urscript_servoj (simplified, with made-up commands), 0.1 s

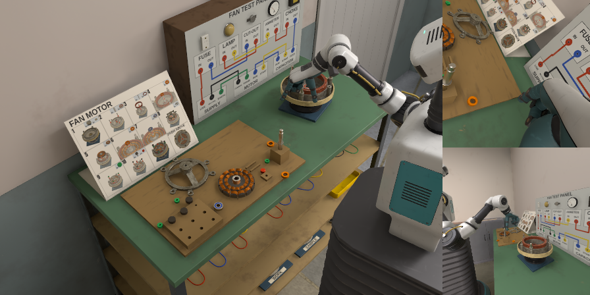R joints 23 43 117 59 -89 -5, 492 -324 179, 4 3 -100, 87 49 5, 69, tips 15 -12 123, 15 101 125, 6 44 74, -10 40 66, -22 40 59. Torso joints 345. Base. Camera -67 828 1098, 46 -58 -67, -81 -59 -4
servoj([0.4000, 0.7573, 2.0380, 1.0341, -1.5492, -0.0862])
rq_move(71)
set_thumb([0.015, -0.012, 0.123])
set_index([0.015, 0.101, 0.125])
set_middle([0.006, 0.044, 0.074])
set_ring([-0.010, 0.040, 0.066])
set_little([-0.022, 0.040, 0.059])
set_torso([0.345])
set_base([0.000, 0.000, 0.0000])

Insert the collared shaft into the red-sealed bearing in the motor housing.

servoj([0.3963, 0.7535, 2.0611, 1.0250, -1.5580, -0.0721])
rq_move(70)
set_index([0.015, 0.106, 0.123])
set_ring([-0.010, 0.041, 0.066])
set_little([-0.021, 0.039, 0.059])
set_base([-0.020, 0.019, 0.0584])
